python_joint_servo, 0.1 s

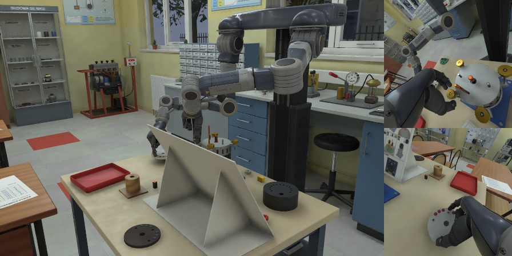R joints -7 10 35 84 34 -76 -35, 473 -225 866, -7 38 -92, 98 18 0, 54, tips 15 1 125, 16 93 126, 7 45 63, -10 43 56, -22 41 51. L joints 21 74 -92 65 113 -78 -88, 463 26 988, 0 0 -100, 59 81 0, 34, tips 15 -22 125, 23 -71 125, 7 -72 125, -10 -40 65, -22 -39 60. Torso joints 699. Base. Camera 1138 953 1360, -55 -79 -28, -81 58 -3
right.servo_j([-0.119, 0.170, 0.616, 1.470, 0.594, -1.318, -0.614])
right.gripper.move(0.054)
right.move_thumb(0.015, 0.001, 0.125)
right.move_index(0.016, 0.093, 0.126)
right.move_middle(0.007, 0.045, 0.063)
right.move_ring(-0.010, 0.043, 0.056)
right.move_little(-0.022, 0.041, 0.051)
left.servo_j([0.369, 1.287, -1.603, 1.133, 1.973, -1.357, -1.538])
left.gripper.move(0.034)
left.move_thumb(0.015, -0.022, 0.125)
left.move_index(0.023, -0.071, 0.125)
left.move_middle(0.007, -0.072, 0.125)
left.move_ring(-0.010, -0.040, 0.065)
left.move_little(-0.022, -0.039, 0.060)
torso.move(0.699)
base.move(0.000, 0.000, 0.000)

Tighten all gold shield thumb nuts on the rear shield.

right.servo_j([-0.119, 0.170, 0.616, 1.472, 0.594, -1.319, -0.613])
right.gripper.move(0.039)
right.move_thumb(0.016, 0.028, 0.124)
right.move_index(0.017, 0.065, 0.125)
right.move_ring(-0.011, 0.043, 0.057)
right.move_little(-0.021, 0.041, 0.051)
left.servo_j([0.371, 1.310, -1.587, 1.151, 1.977, -1.375, -1.510])
left.move_ring(-0.010, -0.040, 0.066)
left.move_little(-0.021, -0.039, 0.059)
